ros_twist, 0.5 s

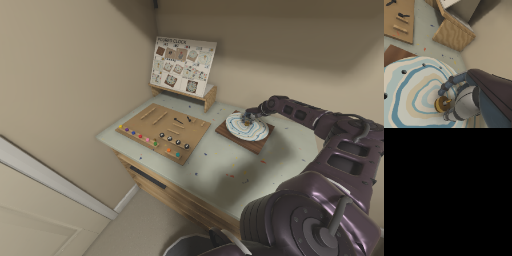R 392 -602 62, 0 1 -100, 97 -22 0, 6, tips -1 26 105, 27 52 105, 6 38 58, -9 35 52, -18 34 47. Base. Head -34 44. Camera 118 -50 530, 60 -40 -69, -56 -83 0

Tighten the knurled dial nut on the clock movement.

twist: {linear: {x: 0.000, y: 0.000, z: 0.000}, angular: {x: 0.00, y: 0.00, z: 0.00}}
gripper: {position: 0.000}
thumb: {thumb_x: 0.023, thumb_y: 0.011, thumb_z: -0.003}
index: {index_x: -0.012, index_y: -0.014, index_z: -0.006}
middle: {middle_x: 0.000, middle_y: 0.000, middle_z: 0.000}
ring: {ring_x: 0.000, ring_y: 0.000, ring_z: 0.000}
little: {little_x: 0.000, little_y: 0.000, little_z: 0.000}
cmd_vel: {linear: {x: 0.000, y: 0.000}, angular: {z: 0.000}}
head: {pan: 0.00, tilt: 0.00}
